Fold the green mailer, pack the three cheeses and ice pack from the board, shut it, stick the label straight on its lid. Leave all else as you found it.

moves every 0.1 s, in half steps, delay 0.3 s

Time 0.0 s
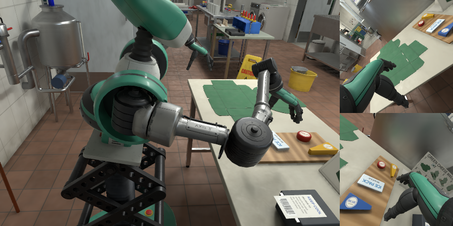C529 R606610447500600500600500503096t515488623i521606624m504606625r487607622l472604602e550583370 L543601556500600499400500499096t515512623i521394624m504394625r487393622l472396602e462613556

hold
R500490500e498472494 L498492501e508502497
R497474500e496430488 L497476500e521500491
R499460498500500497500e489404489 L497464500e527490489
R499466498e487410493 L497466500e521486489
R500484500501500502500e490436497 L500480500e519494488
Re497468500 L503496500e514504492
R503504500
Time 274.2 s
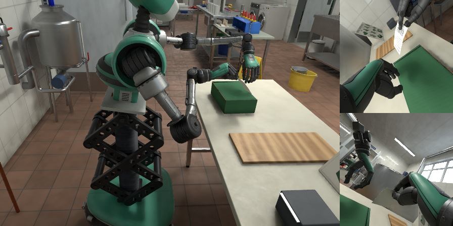C529 R584603538586550507550414504000t516544623i518553625m506545562r490543556l478542550e520623453 L610618575500600500485500599026t515474624i521433625m504432625r488432621l473430609e527578615

B499521510
B499514506
hold
hold
Rt504516493i503478489
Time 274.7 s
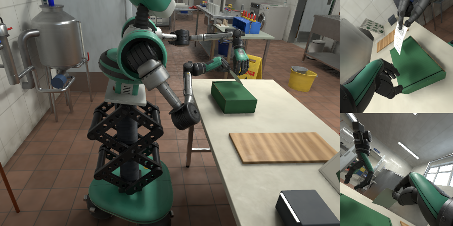C529 R581603560586550511550414507000t516544623i518553625m506545562r490543556l478542550e521623470 L604618598500600500480500598026t515474624i521433625m504432625r488432621l473430609e521578632

hold
hold
hold
R532518498500502500500 L500500497
R556538494 L501500492
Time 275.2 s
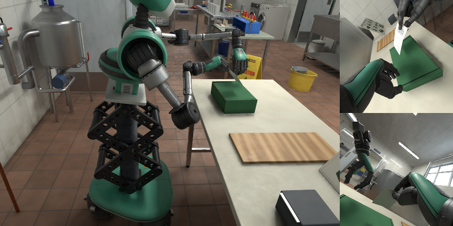C529 R581603560586550512550414507000t516544623i517553625m506545562r490543556l478542550e521623470 L604618598500600500480500598026t515474624i521433625m504432625r488432621l473430609e521578632

R546556495499502498500 L503500488
R516562498 L503500488500502500500
R493558500e487508493 L501498489
R484546499e490506493 L500498487
R483538498 L501498489
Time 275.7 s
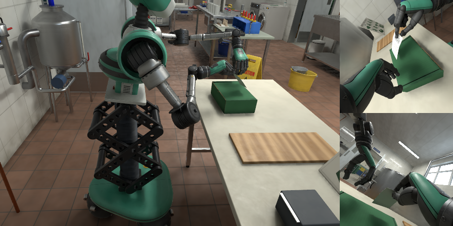C529 R589611559586550510549413506000t516544623i517553625m506545562r490543556l478542550e520624469 L605618597500600500480500598026t515474624i521433625m504432625r488432621l473430609e522578631

R483536498 L501500489
R486530498 L502500493
R489524499 L501500494500502500500
R492512499 L500500497
hold
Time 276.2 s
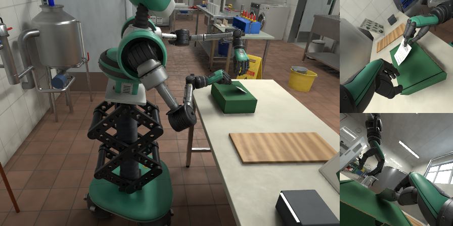C529 R585623559586550510549413506000t516544623i517553625m506545562r490543556l478542550e517626468 L605618594500600500481500598026t515474624i521433625m504432625r488432621l473430609e522578630

hold
R500500500
R500500500503500500500
R498504501514506502500
R495506504522512503500
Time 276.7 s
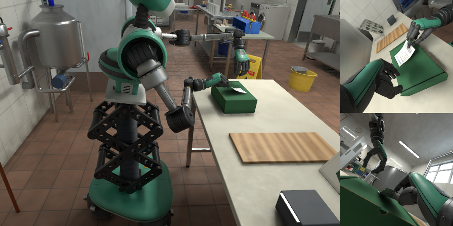C529 R584625559586550510549413506000t516544623i517553625m506545562r490543556l478542550e516626468 L605619593500600500481500598026t515474624i521433625m504432625r488432621l473430609e523578629

R496504505517510502500
hold
hold
R499500498
hold
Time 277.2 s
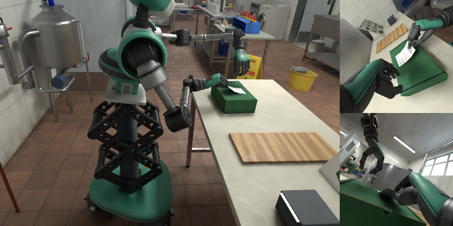C529 R584626560586550511551414494000t516544623i517553625m506545562r490543556l478542550e514628472 L605619593500600500481500598026t515474624i521433625m504432625r488432621l473430609e523578629

hold
R500500500503500500500 L501506462t500497500i500502500r500501500l500501500
L503512422t501493499i500504499m500501500
R500500497506500501500 L505516392t500498500i500502500m500501500
R500500497506500501500 L506518390t500502500i500499500
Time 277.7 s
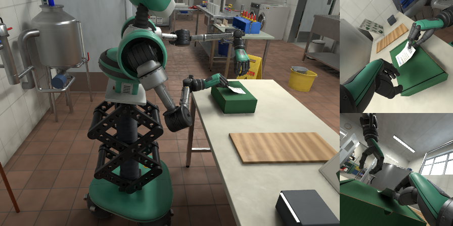C529 R583626560586550511551414493000t516544623i517553625m506545562r490543556l478542550e514629471 L605619593500600500481500598026t515474624i521433625m504433625r488432621l473430609e523579629

R500500497 L504520401499498498500e518506461
R500500500503500500500 L503522422
R500500500 L501526452
R500502500 L498536474
L497538490
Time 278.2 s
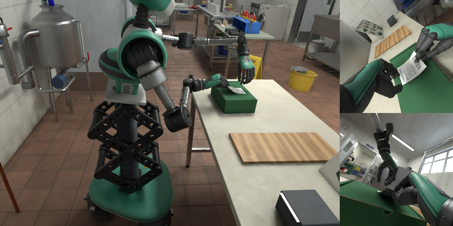C529 R584626559586550512551415490000t516544623i517553625m506545562r490543556l478542550e513629471 L607623567500600500481500598024t515472624i521434625m504433625r488433621l473431609e528581619

L498538494
R501502502 L498526497
R503502500 L496520498
R503504500 L496514501t501493499i500503499m500501500
R504506499 L493506500t502485496i500507498m500503499
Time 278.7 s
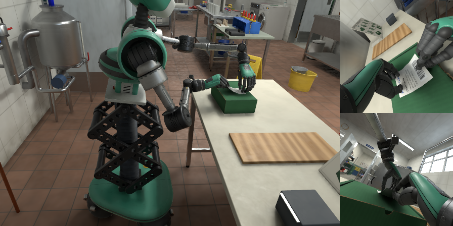C529 R584627559586550513551415490000t516544623i517553625m506545562r490543556l478542550e513629471 L607631562501600500480501598025t515474624i521434625m504434625r488433621l473431609e528585616

R506506501t504515494 L479494499t503480495i500509498m500504499
R504506499 L466484496t502486496
L469492499t499512504i500493502m500497502
R498502501 L479512499
L492522499m500497501
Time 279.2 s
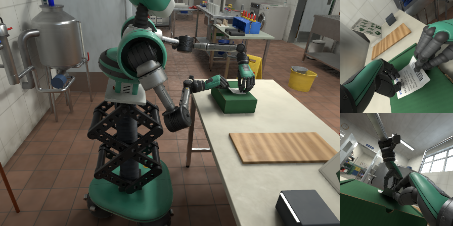C529 R585628559586550513551415490000t516544623i517553625m506545562r490543556l478542550e513629471 L603630561500600500481500598001t517456620i521443623m504438624r488433621l473431609e526586621

hold
R500500500 L500500500500500500500t500505501i500497501
hold
Lt500505500
hold
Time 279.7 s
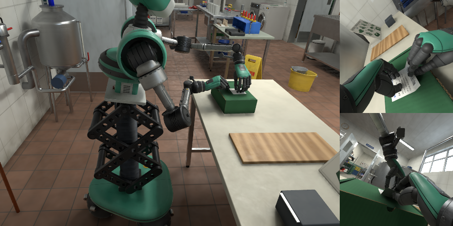C529 R585629559586550513551415490000t516543624i517552625m506545562r490543556l478542550e513629472 L600631561501600499480501598020t515470624i521434625m504434625r488433621l473431609e524587623

Lt500503500
hold
R502500499 L500514500t500501500
R500496497 L499530498501500502500i500500499
R502496496 L497534500t500499500
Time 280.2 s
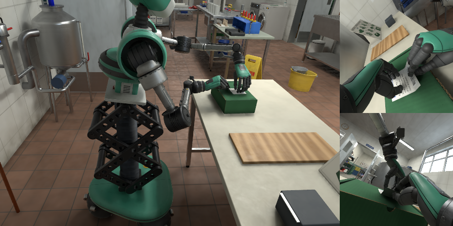C529 R585629559586550513551415490000t516543624i517552625m506545562r490543556l478542550e513629472 L600630561501600499480501598026t515475624i521433626m504434625r488433621l473431609e524587623

L497534500
Rt504518492 Lt500498501
L498534501500502503500t500497501
Li500500501
Lt500496501m500499501
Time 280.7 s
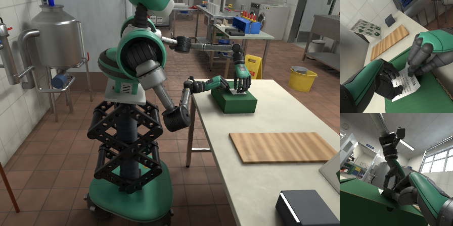C529 R585629559586550513551415490000t516542624i517552625m506545562r490543556l478542550e513629471 L600631561501600500480500598026t515476624i521434625m504434625r488433621l473431609e524587622

Rt503516494i503481491
R503496498t501507497i501491496 Lm501499501
R505494496t500499500i500501500 Lt501496500
R508492497 Lt501495499
R508492497t500499500i500502500
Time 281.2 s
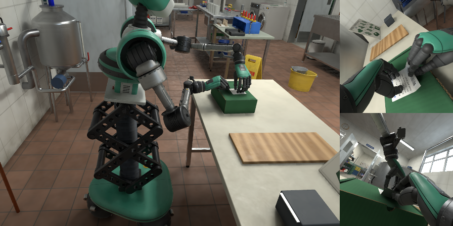C529 R585629559586550513551415490000t516542624i517552625m506545562r490543556l478542550e513629471 L600631561501600501481499598026t515474625i521434625m504434625r488433621l473431609e525587622

R506494498i500503500 Lm500498500
R506494498t499498499i499504500 Li501500500
R507496500501500504500t498491499i498510501m500499505r500498504l500498504 Lt501493500
R506498498499500508500t498491499m500499504r500499504l500499503 Lm499498501
R504500499497500520500t498491499i499507500m500499508r500498507l501498505 Lm499499501
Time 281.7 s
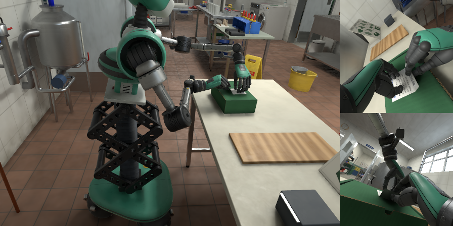C529 R585627559586550513551415490000t517536625i517555625m506545562r490543556l478542550e514628471 L600631561501600500481500598026t515475625i521434625m505434625r488433621l473431609e525587622

R507504500496500531500t498494499m500500504 Lt501493499
R507504500495502536500t498497500m500501504r500500504l500500502 Li499500500
R504504499495502536500t498499500m500500502r500500502l500500502
R497502500496500534500t498501500m500500502r500500502e507498512
R492500499498498530500t498502500m500500502r500500502
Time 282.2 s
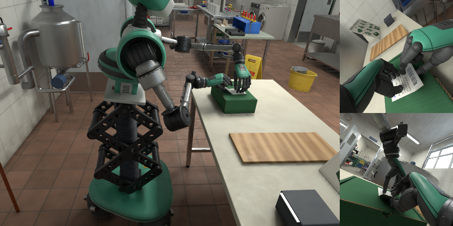C529 R586627559575566511566426491015t516524624i515565625m506544570r490540563l478540556e514629473 L600631561501600501481499598025t514474625i522434625m504433625r488433621l473431609e525587622

R484496499498498524500t498502500m500500502l500500502 Lt502492498
R478494497497500520500r500500501 Li500499500
R488498497497500512500t501502500m500500501 Lm500500501
R497502500499500506500m500500501l501500501 Lt502491498
hold
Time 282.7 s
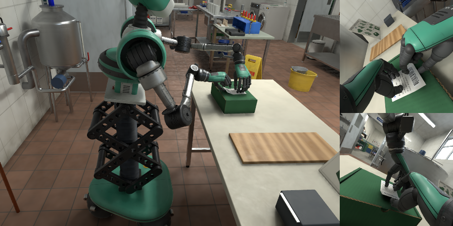C529 R581628558557582509582443493013t514527624i515565625m506544573r490541566l478539559e514629476 L600631561501600501481499598025t514474625i521434625m504433625r488433621l473431609e525587622

R504502499 Lt502490499
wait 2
R507504500 Lt502489498
R510506500
R512506499 Lm501500501
Lt503489498
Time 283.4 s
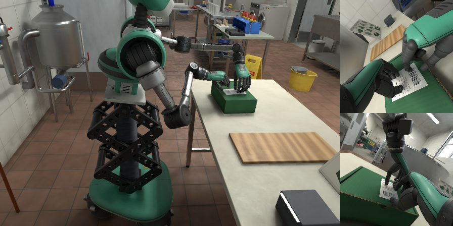C529 R580627558555583509583445493012t515528624i515565625m506544574r490541566l479539560e514629476 L600631561501600501481500598026t515474625i521434625m504433625r488433621l473431609e525587622

hold
Lt502488498m500500501
hold
R486492485496496501500t500493500i500508500 L496528498
R452478461488486501500t500491500i500509500 L493516498i500500501
R434468437484482502500e488492426 L489506499
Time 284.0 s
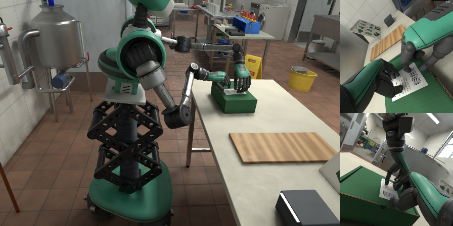C529 R581628558555583509583445493012t515528624i515565625m506544574r490541566l479539560e514629476 L600631561501600500481500598025t515474625i521433625m504433625r488433621l473431609e525587622

R440464425485484504500e491486419 L483496498t500500499
R466468417489488509500t500496500i499504500e491478419 L465490497t499508501i501499500
R500474409493494513500t500491500i499509500e491472419 L442490494t498509501
R527478401495498519500t500491500i500510500e495464421 L437500493t499507501m500500499
R542482397497502522500e495460425 L452518494t499503501
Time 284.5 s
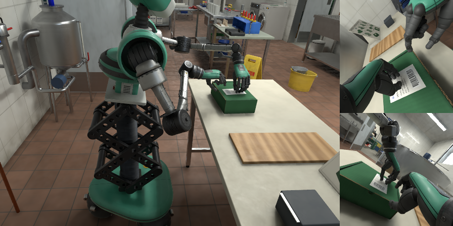C529 R569621542552585507585448509026t515519624i515575625m506544574r490541566l479539560e511627459 L597630560500600500481500598017t516466623i521434626m504434626r488433621l473431609e523588625

R544484406497502522500e496460435 L475524497
R540486424498500517500e497464450 L489520499
R527492449499500511500 L496520501501500502500i499500500
R513500475 L501520502
R507500492500500503500 L517520502t503501501
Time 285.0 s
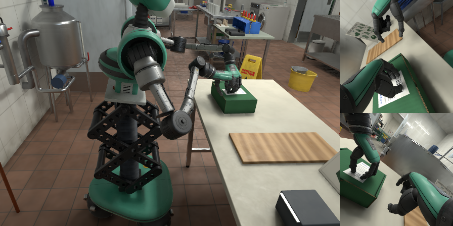C529 R578616519537593505592463512039t515510624i515585625m506544574r490541566l479539560e510617441 L587631559501600500481500598023t513472624i521434625m504434625r488433621l473431609e517589632

L538520503i500499500
L560520506t501500500m499499501
L576520507t496500500
L579520510t493501500
L567520512t492501500
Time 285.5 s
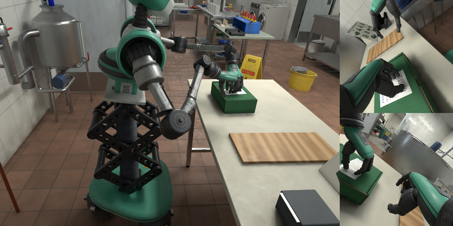C529 R579615515534594504593466512040t515510624i515585625m506544574r490541566l479539560e510615439 L594631559500600500481500598022t521472624i521434625m504435625r488433621l473431609e521589627

L548512513t491501500m500497501
L527496515t491501500m500497502
R504502502 L511478524t493508500i500492501m500490502r500494500l500494500e501482512
L500462533t498514500i500487500m500483501r500488500l500489500
L491456547t502516500i500484500m500483499r500484500l500487500
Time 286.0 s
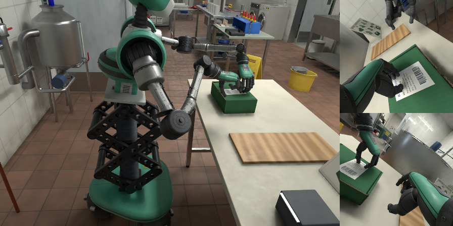C529 R579616515534594504593466512040t515510624i515585625m506544574r490541566l479539560e510616439 L605631561499600500481499598024t514473624i521434625m504434625r488433621l473431609e527586616

L484462565t504512500m500490499r500488500l500488500
L480470586t503506500
L477474601
L474476611
L474478614e463486557
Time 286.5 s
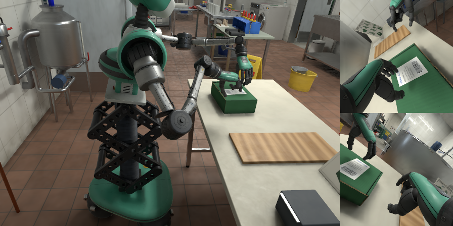C529 R579616515534594505593466512040t515510624i515585625m506544574r490541566l479539560e510616439 L603621576500600500481500598059t514490624i521416626m504415626r488416621l473414609e523582627

L473480609e465484550
L476482600e469486539
L481486583
L485490562
L489494539
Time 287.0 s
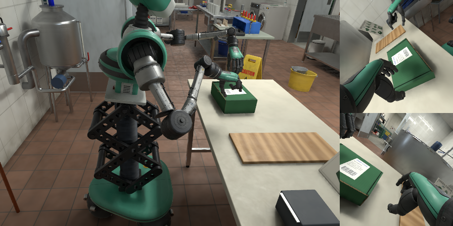C529 R579616515534594505593466512040t515510624i515585625m506544574r490541566l479539560e510616439 L596616604500600500481500598060t515491624i521416626m504415626r488415621l473413609e514580640

hold
L500500503
hold
hold
hold
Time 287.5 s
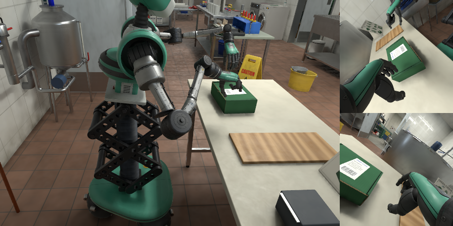C529 R579616515534594504593466512040t515510624i515585625m506544574r490541566l479539560e510616439 L594614613500600500481500598060t515491624i521416626m504415626r488415621l473413609e511579643

hold
R496498501
R493498500
hold
hold
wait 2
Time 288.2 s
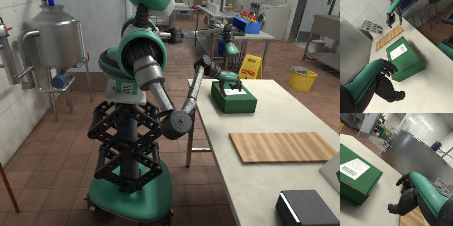C529 R579616516534594505593466512040t515510624i515585625m506544574r490541566l479539560e510616439 L594614613500600500481500598060t515491624i521416626m504415626r488415621l473413609e511579643

hold
hold
hold
hold
hold
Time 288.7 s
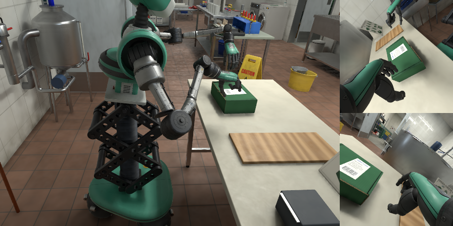C529 R579616515534594504593466512040t515510624i515585625m506544574r490541566l479539560e510616439 L594614613500600500481500598060t515491624i521416626m504415626r488415621l473413609e511579643

hold
hold
hold
hold
hold
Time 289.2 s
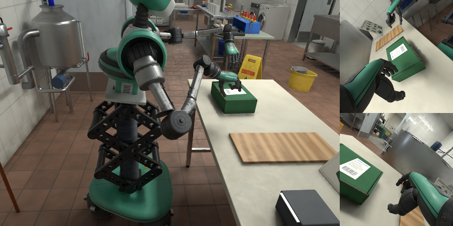C529 R579616515534594504593466512040t515510624i515585625m506544574r490541566l479539560e510616439 L594614613500600500481500598060t515491624i521416626m504415626r488415621l473413609e511579643

done
